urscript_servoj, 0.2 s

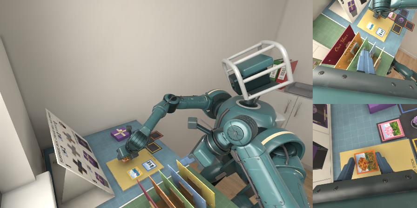R joints 99 -7 -109 51 -103 97 118, 600 -49 48, 29 -53 -80, -88 -47 -1, 55. L joints 75 59 -28 120 -81 101 14, 407 226 245, 43 -42 -80, -70 -71 -1, 0. Torso joints 246. Base. Camera 576 591 624, -18 -89 -42, -98 18 3
servoj([1.7207, -0.1241, -1.9014, 0.8862, -1.8052, 1.6946, 2.0526]) # right
rq_move(127) # right
servoj([1.3023, 1.0300, -0.4859, 2.0922, -1.4218, 1.7577, 0.2488]) # left
rq_move(255) # left
set_torso([0.246])
set_base([0.000, 0.000, 0.0000])

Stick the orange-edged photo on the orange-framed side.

servoj([1.7830, 0.0026, -1.8896, 1.1237, -1.8254, 1.6494, 2.0138]) # right
rq_move(136) # right
servoj([1.3033, 1.0291, -0.4866, 2.0921, -1.4223, 1.7584, 0.2497]) # left
